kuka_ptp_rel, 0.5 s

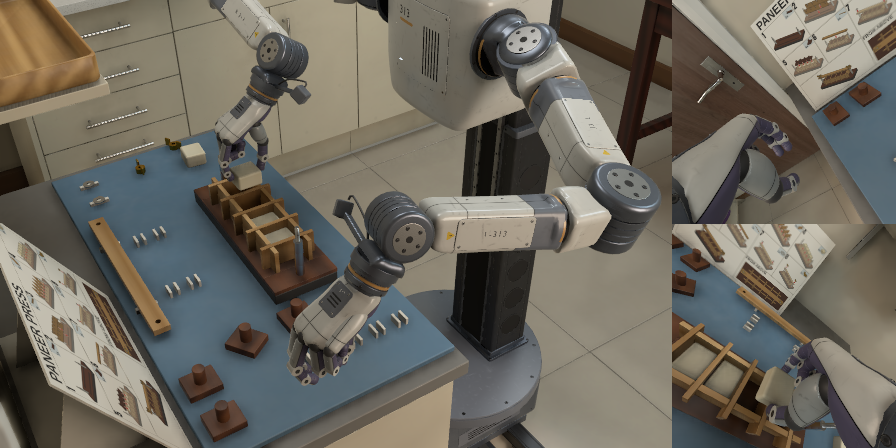R joints 101 32 -106 125 54 -81 100, 481 -64 951, 0 0 -100, 100 -2 0, 30, tips 15 15 124, 15 76 125, 6 44 69, -10 41 62, -22 40 56. L joints 61 68 -51 89 69 -66 17, 611 455 974, 0 0 -100, -100 0 0, 32, tips 15 -24 124, 24 -70 125, 7 -71 125, -10 -41 66, -21 -39 59. Torso joints 670. Base. Camera 951 1096 1758, -39 -69 -60, -86 52 -3

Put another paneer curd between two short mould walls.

R: PTP_REL {A1 -2.85, A2 -1.69, A3 -1.29, A4 -1.23, A5 -3.32, A6 0.24, A7 1.61}
R: GRIP(15.2)
L: PTP_REL {A1 -0.04, A2 -0.04, A3 0.00, A4 -0.22, A5 0.09, A6 0.09, A7 -0.18}
L: GRIP(31.4)
